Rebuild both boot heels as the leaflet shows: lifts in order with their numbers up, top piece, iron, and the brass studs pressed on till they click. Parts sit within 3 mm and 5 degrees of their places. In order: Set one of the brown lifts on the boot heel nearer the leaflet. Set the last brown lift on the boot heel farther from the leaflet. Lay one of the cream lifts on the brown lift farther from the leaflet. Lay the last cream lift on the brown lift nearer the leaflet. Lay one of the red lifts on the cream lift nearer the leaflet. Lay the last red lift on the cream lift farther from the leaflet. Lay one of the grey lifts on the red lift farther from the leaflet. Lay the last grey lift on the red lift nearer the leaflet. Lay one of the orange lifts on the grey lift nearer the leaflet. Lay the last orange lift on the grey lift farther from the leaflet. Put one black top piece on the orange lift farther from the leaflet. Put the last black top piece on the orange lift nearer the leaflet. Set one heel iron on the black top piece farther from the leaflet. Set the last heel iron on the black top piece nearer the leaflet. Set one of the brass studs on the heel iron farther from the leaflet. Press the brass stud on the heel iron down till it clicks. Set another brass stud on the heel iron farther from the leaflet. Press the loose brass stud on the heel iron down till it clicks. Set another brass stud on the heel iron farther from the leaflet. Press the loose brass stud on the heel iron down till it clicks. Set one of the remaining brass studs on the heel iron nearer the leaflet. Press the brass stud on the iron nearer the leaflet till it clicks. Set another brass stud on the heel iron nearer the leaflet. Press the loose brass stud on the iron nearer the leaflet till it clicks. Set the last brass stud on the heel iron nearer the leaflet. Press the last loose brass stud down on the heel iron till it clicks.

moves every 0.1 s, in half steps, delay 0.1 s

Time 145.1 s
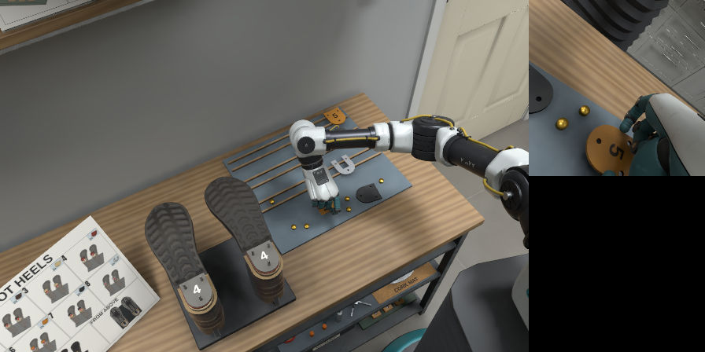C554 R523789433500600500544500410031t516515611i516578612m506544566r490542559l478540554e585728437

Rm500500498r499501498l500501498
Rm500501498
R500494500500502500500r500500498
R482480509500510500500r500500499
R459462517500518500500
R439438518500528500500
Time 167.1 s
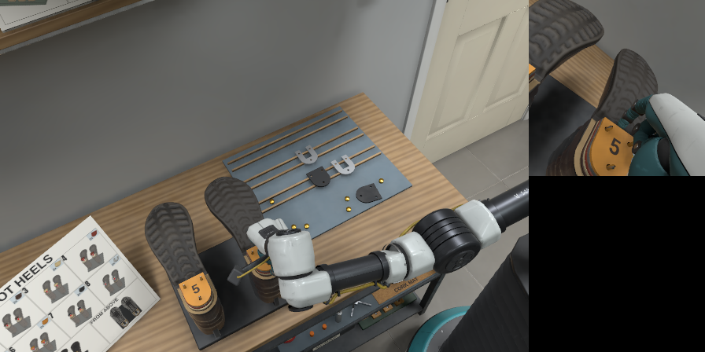C554 R484736366500600502453499588045t514508622i515589624m506545562r490543556l478542551e572709358

R503468497t502497501m500498507r500499504l501498503
R503468497t503496501i500501500m500498507l501498506
R504474499t501497500m500499507r500499506l500500504
R504484499m500500505l500500502
R504490499r500499505l500500502
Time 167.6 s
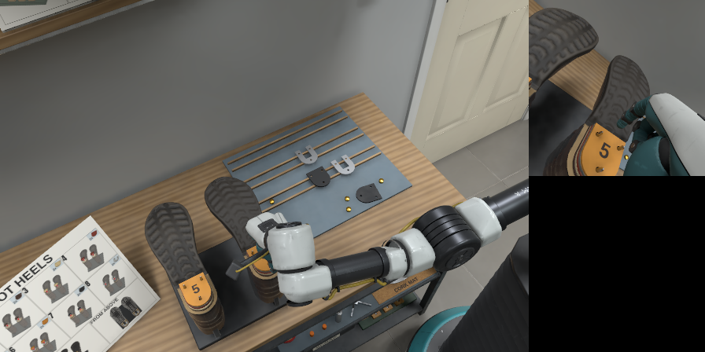C554 R484730366500600502453499588048t515504624i515591626m506543570r490541561l478540556e571706358

Rm500501502r500500502
Rr500500502l500500502
Rm500500501
hold
R510486508t500503496i500493491l501499501
R521470524500502500500t500505492i500490485
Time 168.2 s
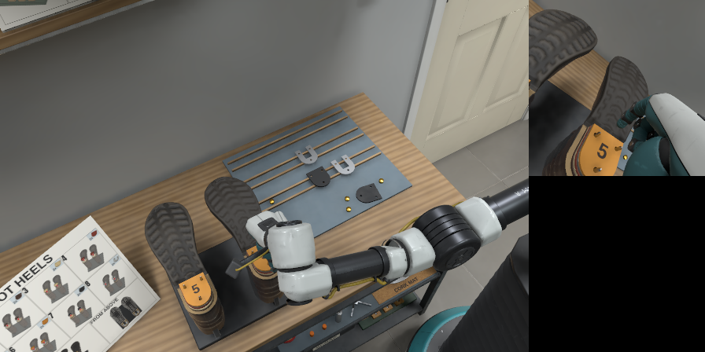C554 R484729366500600502453499588049t515503624i515591625m506544574r490541566l478540559e571706358

R537466548500504500500t500505493i500496492
R552474573500504500500t500504493i500498494
R560498588500504500500t500504497i500499500
R564520593500506500500t500501500i500499499m500500499r500500499l500500499
R563542591t500502496m499500500r500499500l501500500
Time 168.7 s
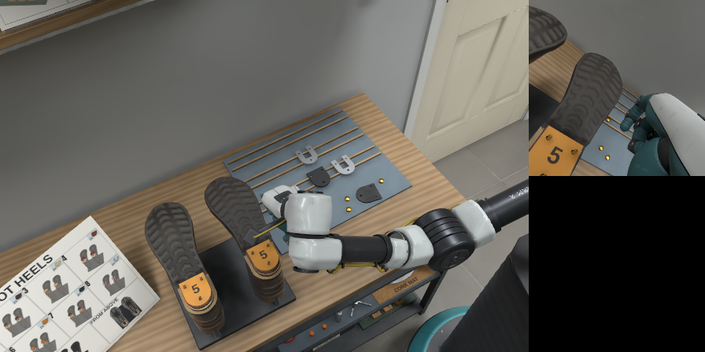C554 R494724380500600501456499590037t515511615i515581612m506543574r490540566l479539560e573718364

R560554588500504500500t500500499m500500499r500500499l500500499
R559562582499504498500
R558566578501506498500t500501498i500500498m500500501r500500501l500500501
R557570576t500501499i501500500m500500501r500500501l500500501
R559572574500504500500i500500501m500500499r500500499l501500500
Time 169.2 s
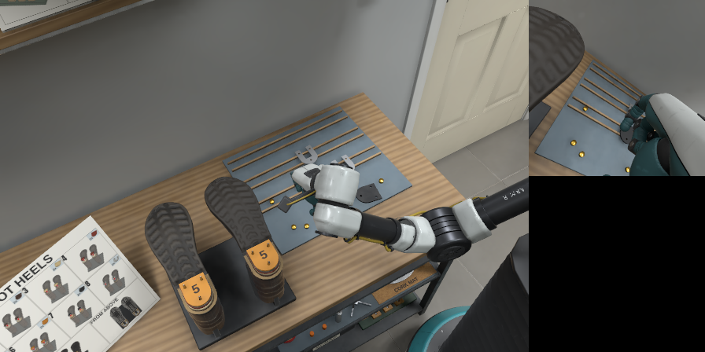C554 R509739403500600501459499591035t515512613i515581612m506543574r490540566l479539559e582740379

R560572571500504500500t500500498i500500499m500501500r500500499l501500500
R562572571500506500500t500500498m500500501r500500501
R564572570m500500501r500500501
R567570565500504500500
R571566564500506500500
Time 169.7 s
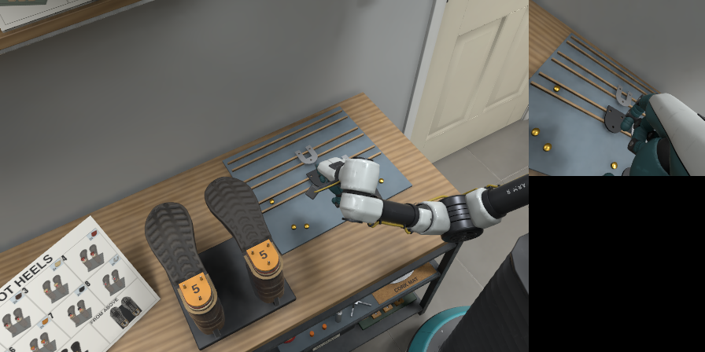C554 R524759423500600501463499593035t515513610i515581611m506544575r490540566l479539559e600756399

R576562563
R581556557500504500500
R586544550500506500500
R581530541
R565516528499504498500
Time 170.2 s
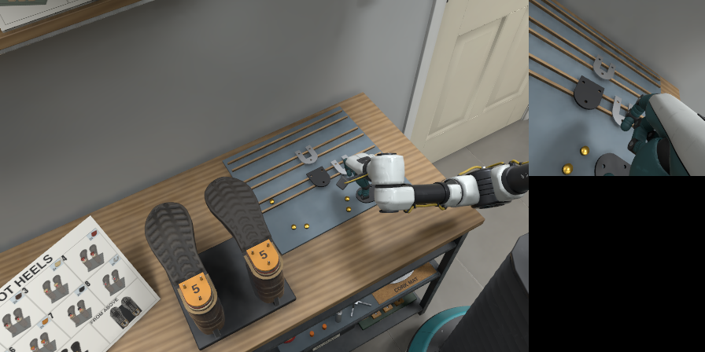C554 R544775439500600500467500594035t515513610i515581611m506544575r490540566l479539559e625760424

R543504515
R520498505
hold
R499498496
hold
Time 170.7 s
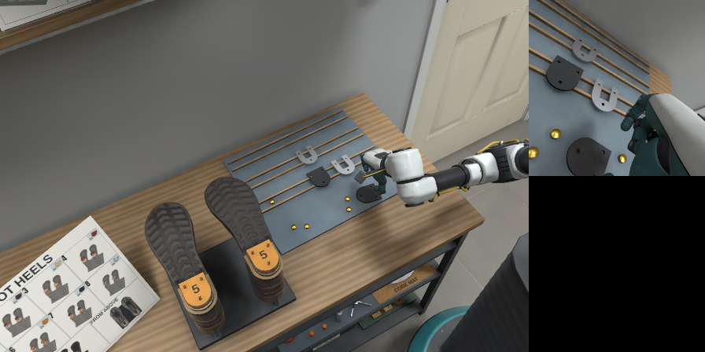C554 R554778443500600500469500595035t515513610i515581611m506544575r490540566l479539559e636755437

hold
R499508498e501508504
R499526498e500524506
R501542498e501536510
R501542498e500536515
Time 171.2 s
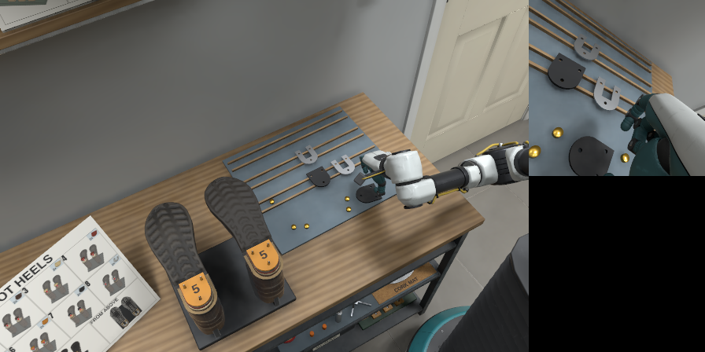C554 R554781443501600500469500595035t515513610i515581611m506544575r490540566l479539559e636758436

R499532498e499530519
R499514498e498516517
hold
hold
hold
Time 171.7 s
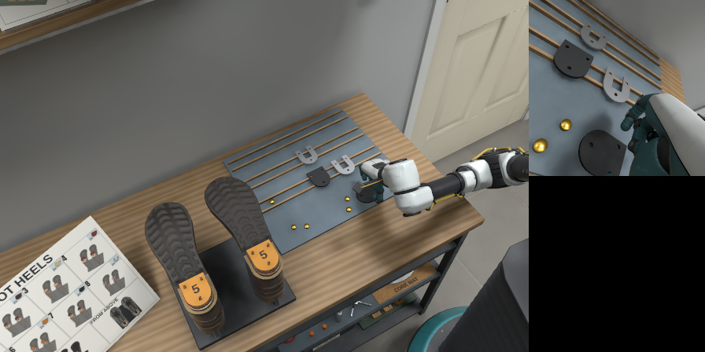C554 R554788443501600500469500595035t515513610i515581611m506544575r490540566l479539559e636764439

hold
R499502498
R500516500
R501530502
R501534502
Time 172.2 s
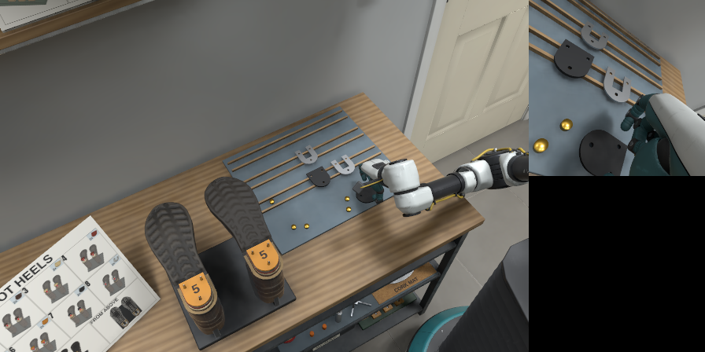C554 R554789443500600500469500595035t515513610i515581611m506544575r490540566l479539559e636765439

R500526500
R499520498
R500514500
hold
hold
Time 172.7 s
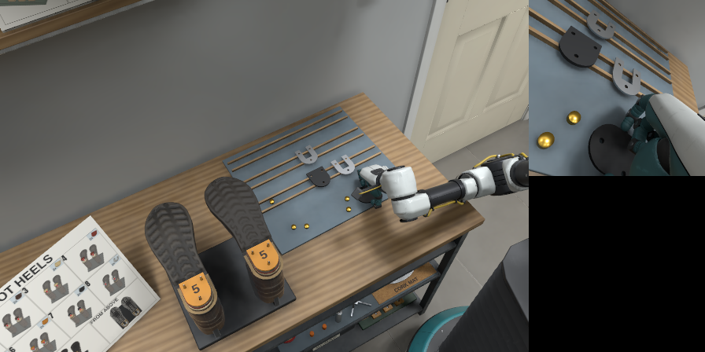C554 R554796444500600500469500595035t515513610i515581610m506544575r490540566l479539559e638767435

hold
R501504498
hold
Rt501500501i500499501
Rt501505497i501494497
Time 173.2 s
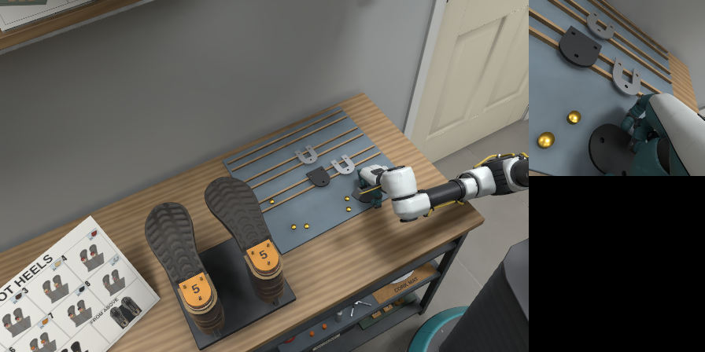C554 R554796444500600500469500595035t515513610i515581610m506544575r490540566l479539559e638767436

hold
Rt500500501i500499501
Rt499502502i500496501m500500498r500500498l500500499
Rm500500497r500500497l500500498
R501500498t500504499i501495498m500500497r500500497l500500497
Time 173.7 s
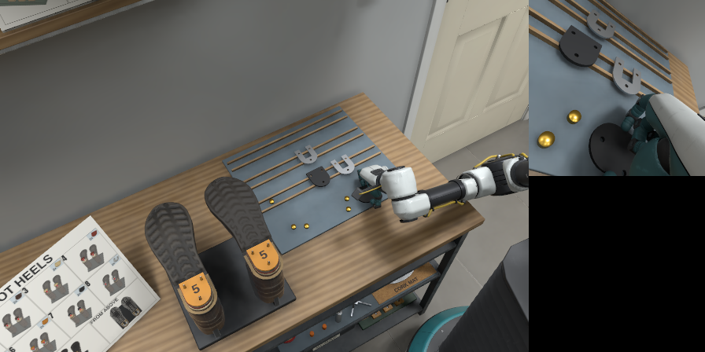C554 R554796444500600500469500595033t515514609i515580610m506544574r490540566l479539559e639767435

R501496498m500500497r500500497
R501490498m500500497l500501498
R501484498
R499474498t500505499i500495499m500500498r500501498l500501499
R499470498
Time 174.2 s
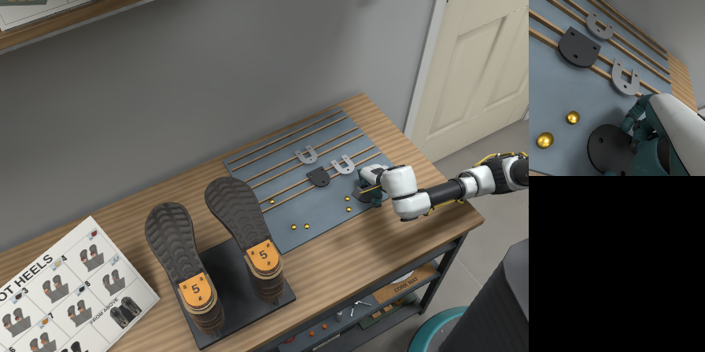C554 R554795444501600500469500595032t515515609i516579609m506544569r490540562l479540556e638766436

R501472498t500507499i501494499m500500498r500501498l500501498
R501478498
R499486498t500508498i501492498m500500497r500501498l500501498
R499492498
Rt501509498m500501498r500501498l500500498
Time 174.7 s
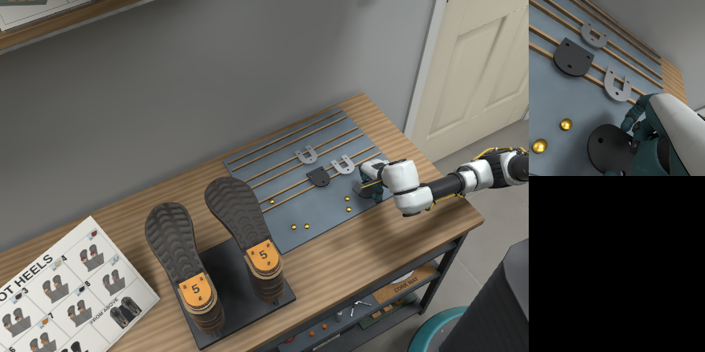C554 R554790444500600500469500595032t515515609i516579609m506544566r490541559l478541553e637764439

hold
Rm500501498r499501498l500500499
hold
hold
R499498496
hold
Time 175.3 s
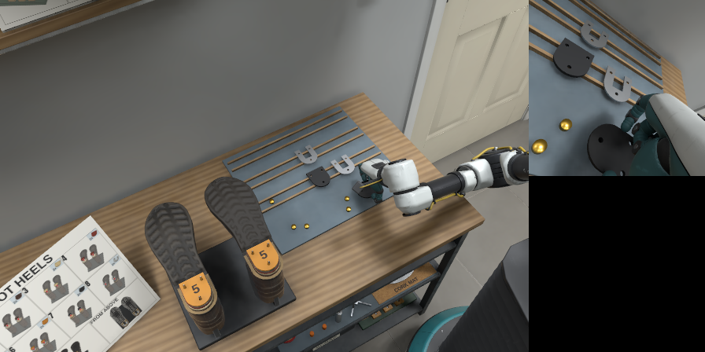C554 R554789444501600500469500595032t516515609i516579609m506545563r490543556l478541551e637764440

R499498498
hold
hold
R497494497500498500500
R480476489500484500500
R461454479500468500500
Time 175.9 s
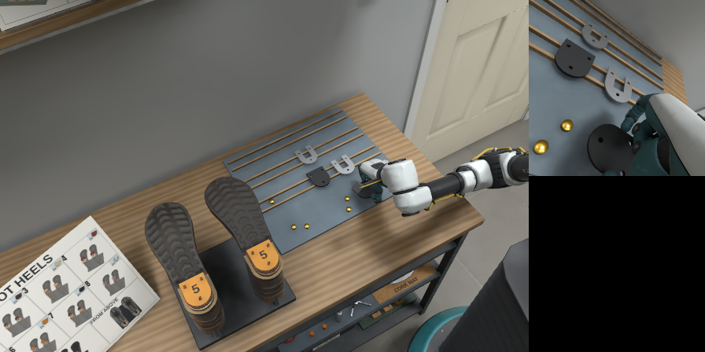C554 R553789443501600500467500595032t516515609i516579609m506545563r490543556l478541551e636764439

R441430466501454502500
R430416454501448502500
R426408445499446502500
R427408441499446502500
R428410438499448502500
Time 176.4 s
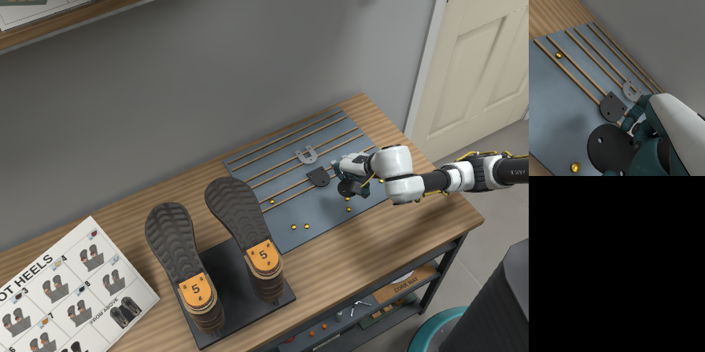C554 R536770433500600500431500572032t516515609i516579609m506545563r490543556l478541551e622764435

R429410434498450501500
R428410432500452500500
R430412430501452502500
R432414429499452502500
R432416429499452502500
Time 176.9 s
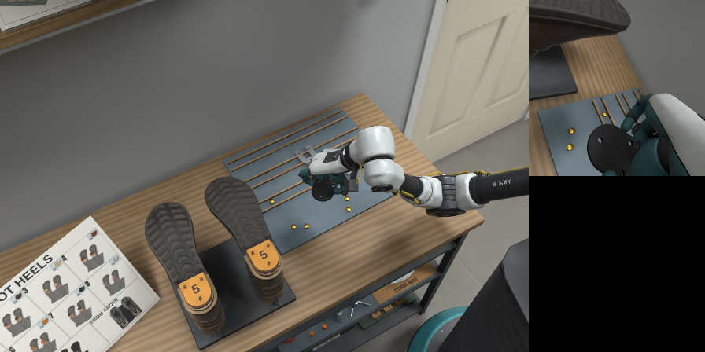C554 R517748416500600499407500536032t516515609i516579609m506545563r490543556l478541551e595760416

R429418426499452502500
R428424424498452501500t499509498
R427428420498448501500
R425436418499446502500
R424454417499444502500
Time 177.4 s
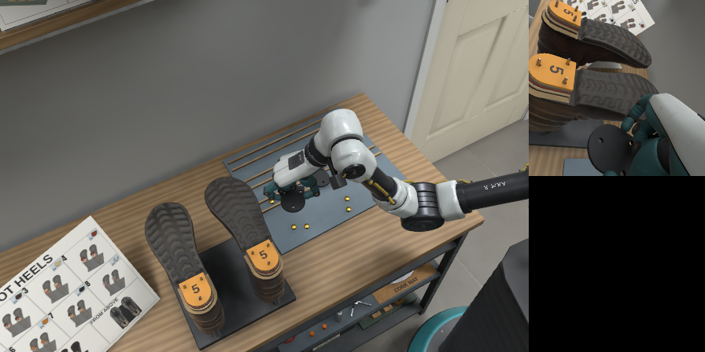C554 R498729396501600497400501491032t515515608i516579609m506545563r490543556l478541551e574742397

R427476420498444501500
R444504438498454501500
R466524464499470502500
R483524484499484502500
R494510493498492501500
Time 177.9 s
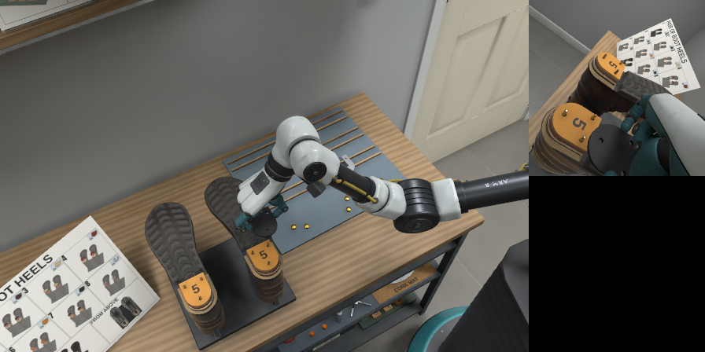C554 R483728381502600497412501453032t515515608i516579609m506545563r490543556l478541551e565726388

R501500498
hold
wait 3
R504496499
hold
R504496499
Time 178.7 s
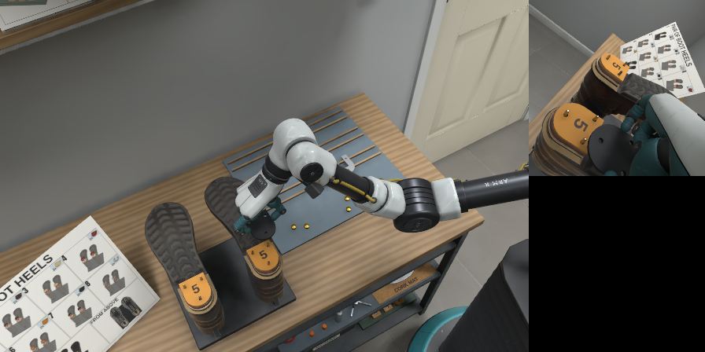C554 R483728380502600496413500451032t515515608i516579609m506545563r490543556l478541551e565726389

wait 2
R505498478
R506500459500502500500
R506502445
R507504447499504498500
R505506457
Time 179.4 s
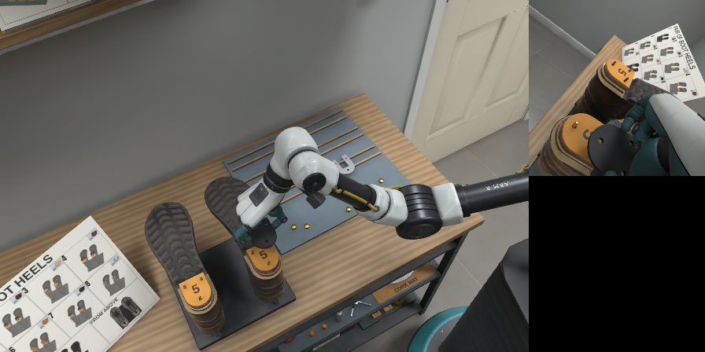C554 R483729374502600496412500452032t515515608i516579609m506545563r490543556l478541551e566727384

R506510467
R503512481
R504512491
R503512497
R504512499
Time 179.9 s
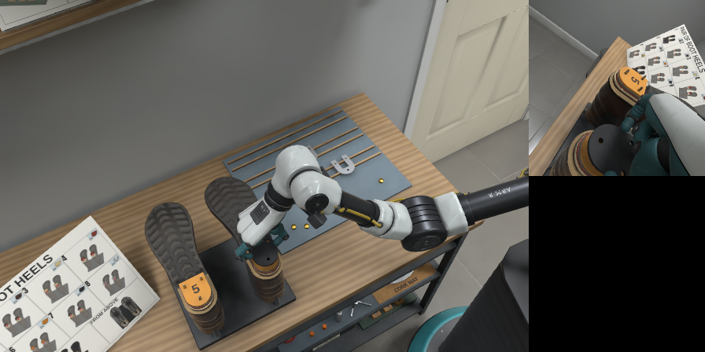C554 R484733367503600495412501453032t515515608i516579609m506545563r490543556l478541551e567729379

R501514498
R502514499
R504508499
hold
hold
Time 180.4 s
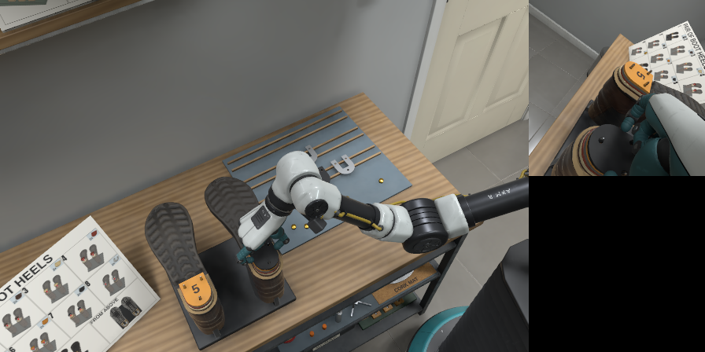C554 R484737367503600495412501453032t515515608i516579609m506545563r490543556l478541551e568732379

Rt501507499i501494499
R501494498t500502500i500498500
R501490498t500499502i500501502
R501486498t499497504i499503505
R504480499t499494508i499506508
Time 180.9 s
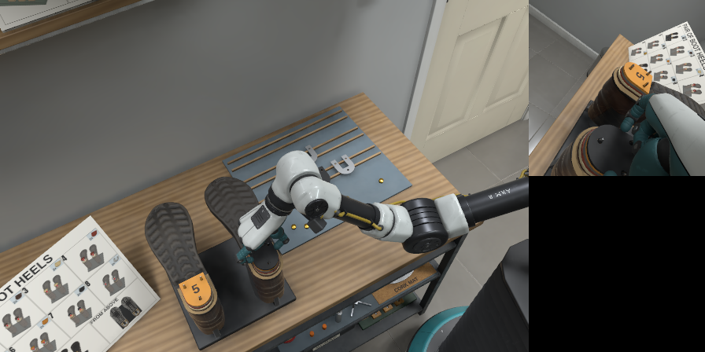C554 R484736367503600495412501453033t515515610i515579611m506545563r490543556l478541551e568731379

R504476499t500492512i500508514m500499505r500499502l500500501
R504470499t501493511m500499506r500498506l501498505
R504468499t502495506i500504505m500500506r500499505l500499504
R501472498t502497502i500502501m500500506
R501484498m500499505r500500502l500500502
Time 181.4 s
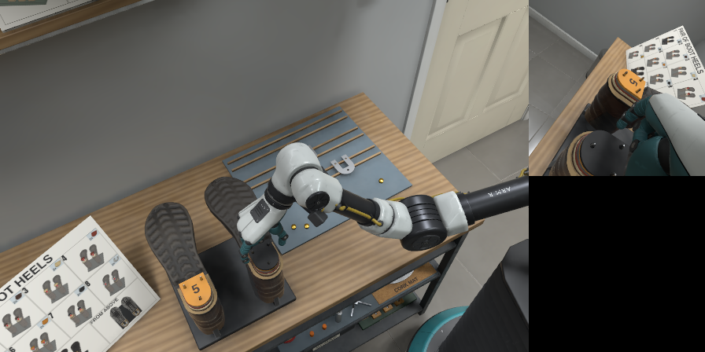C554 R484730367503600495412501453048t516504624i515590625m506544569r490541562l478540555e567728379

Rr500500502
R504494499t498499500m500500502r500500502
Rr500500502l501500502
hold
hold
R514482523t501504496i500493492r500499501l501499501
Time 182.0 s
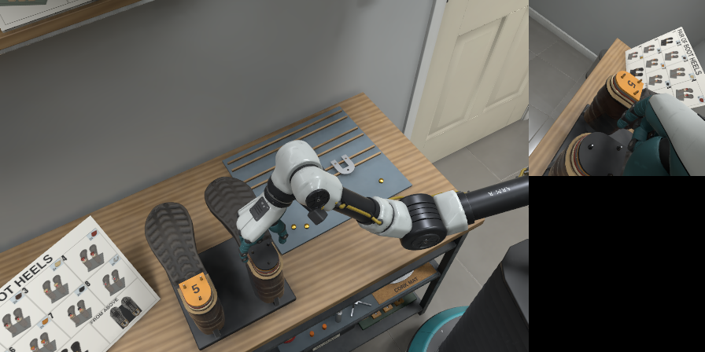C554 R484729367503600495412501453050t515502624i515591626m506544574r490541565l478540558e566726379

R526470551t500506492i500489485
R540470582501500502500i500496492
R550482603t499504493i500498493
R554506612t500504496i500500499
R552528612502498499500t500501499i500499499m500500499r500500499l500500499
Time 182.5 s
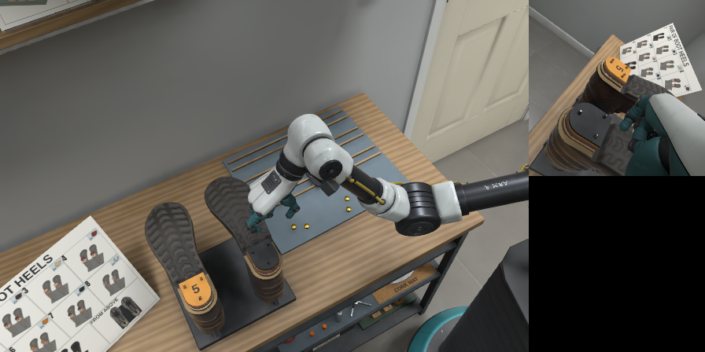C554 R491724382502600496412500453039t515509616i515582614m506544574r490540566l479539559e567730391

R549550607502498501500t500502496i500501500m500499500r500500501l500501500
R545560602t500500499i500499499m500500499r501500500
R544572596r500500499l500500499
R541578593502500499500t500501500m500500501r500499500l500499500
R538582589t500501499m500499500r500500499
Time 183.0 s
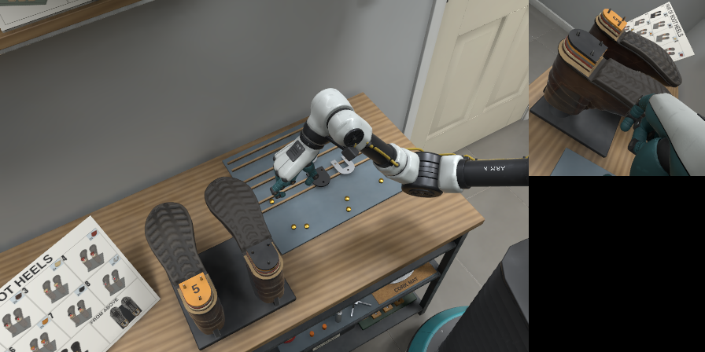C554 R502738411501600497412500452036t515512613i515581612m506544573r490540566l479539559e582742423

R536586588m500500499l501500500
R534588584501500502500t500500498i500500499m500501500r500500501l500500501
R534590584m500500501r500500501
R534590584502498501500m500500501
R532590583
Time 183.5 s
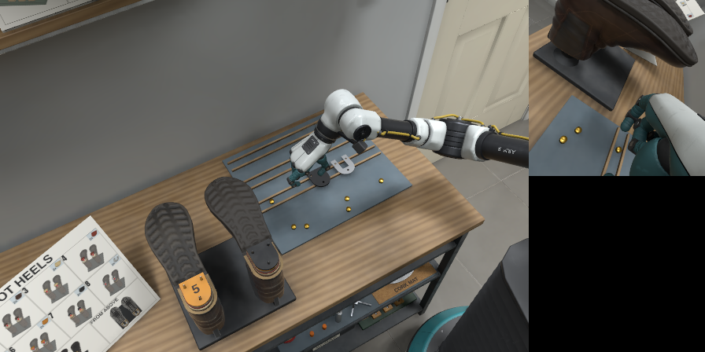C554 R511761434501600498412500452034t515513611i515580611m506544574r490540566l479539560e606741450

R530588583502500501500
R527578580
R524560566
R519540547501500502500
R510518524
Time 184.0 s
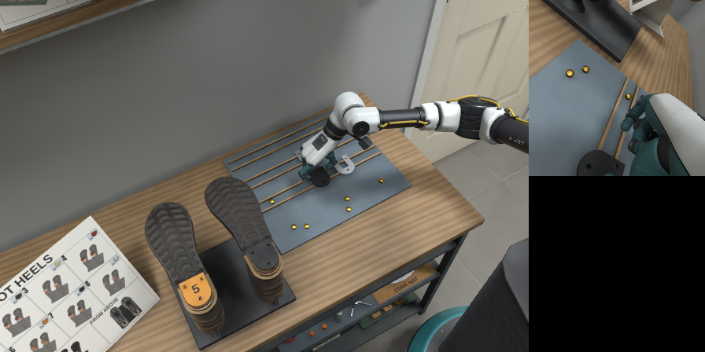C554 R518783455500600499412500452034t515513610i515580611m506543574r490540566l478539560e618735459

R506506509
hold
hold
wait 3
R501494498
hold
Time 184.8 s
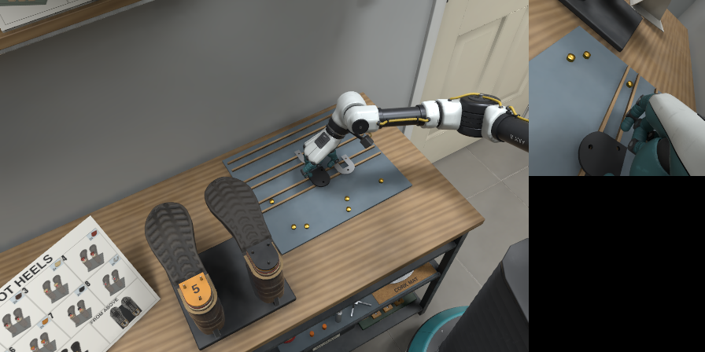C554 R520786458500600500412500452034t515513610i515580611m506543574r490540566l478539560e619734460

hold
R501496498
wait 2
R504514499502500499500
R504530499
R502532499
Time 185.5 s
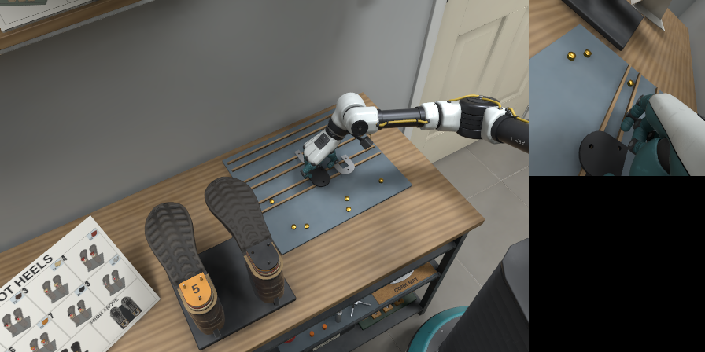C554 R520788458500600500413500452034t515513610i515580611m506543574r490540566l478539560e619735459

R500524500
R502518499
R503512497
R503504497
hold
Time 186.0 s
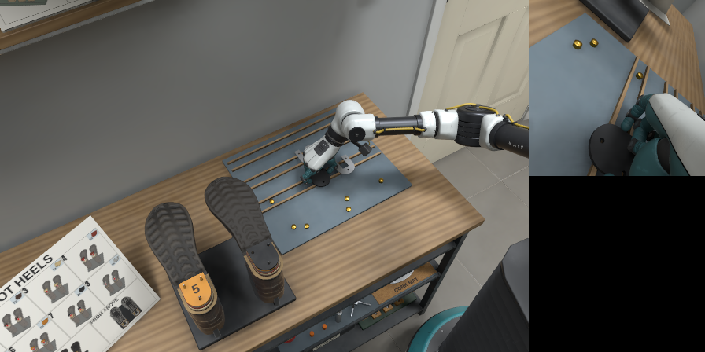C554 R519794458500600500412500452035t515513610i515581611m506543574r490540566l478539560e618740456

R502498499
hold
Rt501501499
hold
Rt500504500i500496499l501500499
Rt500507500i501492499m500500497r500500497l501501498
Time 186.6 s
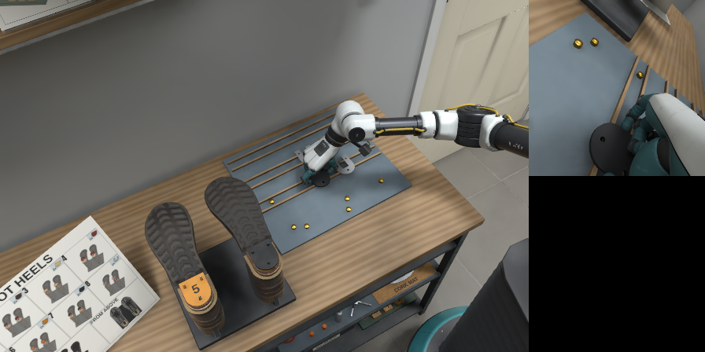C554 R519795458500600500412500452035t516513609i515581611m506543574r490540566l478539560e618740456

Rt500510500i501490498l501500497
Rm500500497r500500497l501500497
R502496499t500509499m500500497r500500497
R502494499m500500497r500500497l500500497
R501488498m500500497r500500497
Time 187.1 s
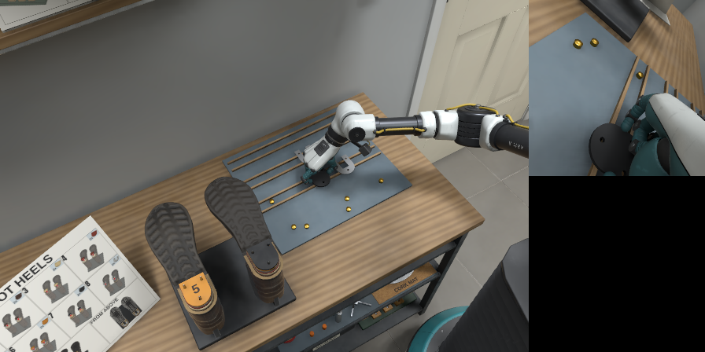C554 R519794459500600501412500452033t515514610i515580610m506544570r490540562l479539556e618740456

R501484498
R501476498t501504499i501495499m500500497r500501498l500501498
R503472497
R503470497
R501472498t500506499i500495499m500501499r499502499l500501500
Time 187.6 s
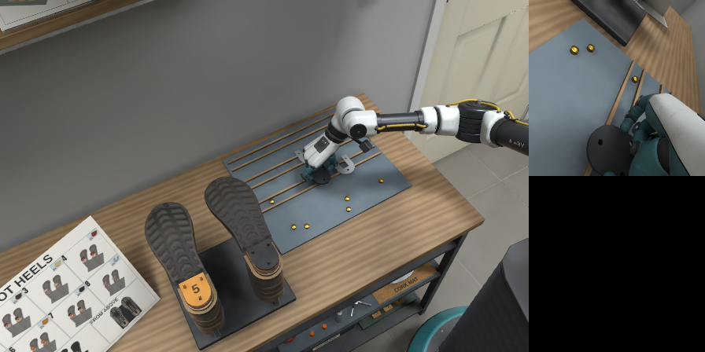C554 R519790458500600501412500452032t515514610i516578610m506544566r491541558l479540553e618738458

R501480498t500507499i500494499
hold
Rt501509498i501493498m500500499r500501499l500501499
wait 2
B502501497
B510505490
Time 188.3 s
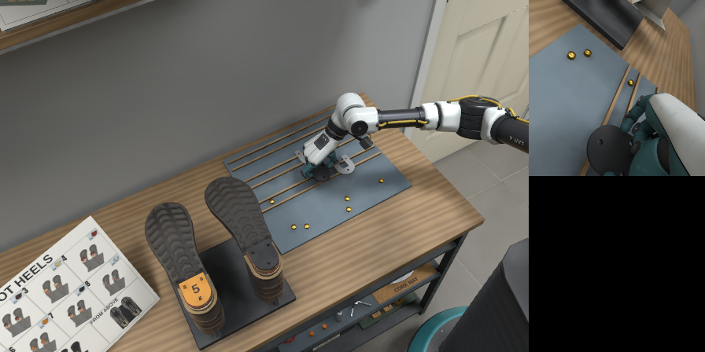C554 R519787458500600501412500452032t515514610i516578610m506544564r490543557l478542552e619736459

Rm500501499r500500499l500500499 B520509479
R497496495 B530513469
B538517461
B543520456
B544520454
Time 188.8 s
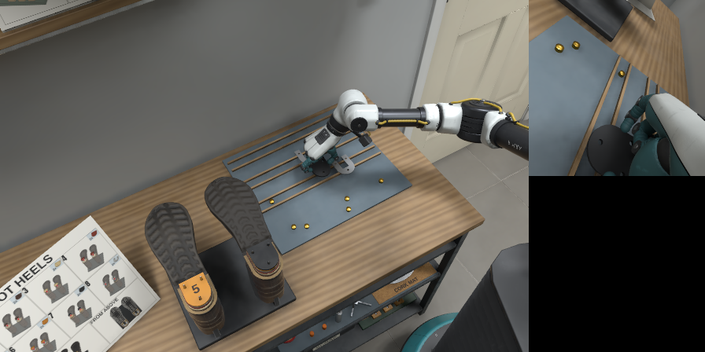C554 R519787463500600500408500460033t515514610i516578610m506545563r490543556l478542551e618736455

B544519455
B540517459
B532514466
B524511474
B514507485
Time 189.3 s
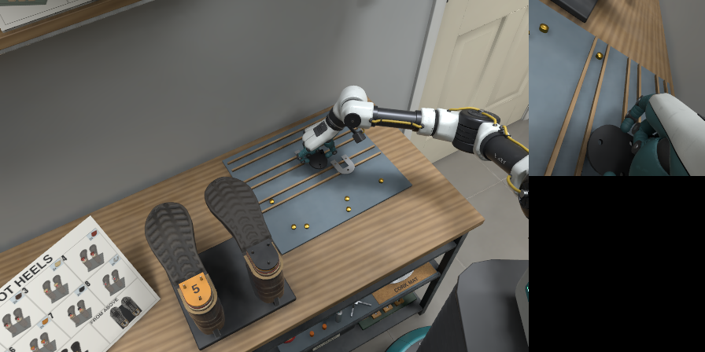C554 R518787471500600500403500475033t515514610i516578610m506545563r490543556l478542551e615735447

hold
hold
hold
hold
hold
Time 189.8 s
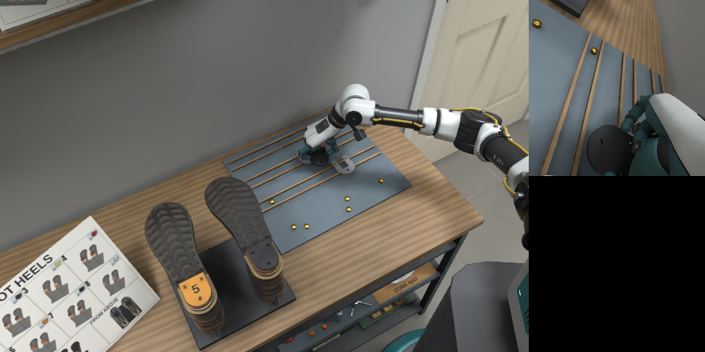C554 R520787473500600500403500477033t515514610i516578610m506545563r490543556l478542551e615735446

hold
hold
hold
R491470496
R477442492
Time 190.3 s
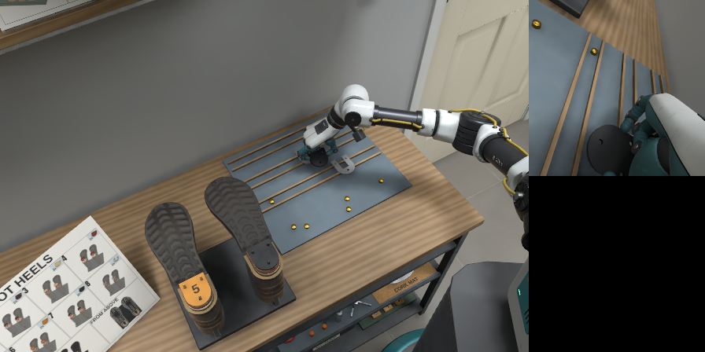C554 R519787472500600500403500477033t515514610i516578610m506545563r490543556l478542551e615736446

R464414481500498500500
R456402472499496498500
R449394462
R446398452499496498500
R446402446
